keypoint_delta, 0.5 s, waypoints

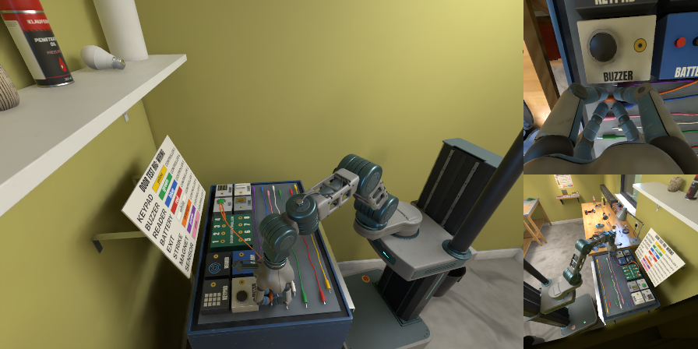R 18 681 386, -5 100 0, 70 3 72, 17, tips 0 -19 158, 20 0 158, 0 17 156, -19 0 158. Base. Camera 1676, -1 55 83, 100 1 0

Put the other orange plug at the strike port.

R500504501509500508492499490t500509500i491500500m500495501r510500500
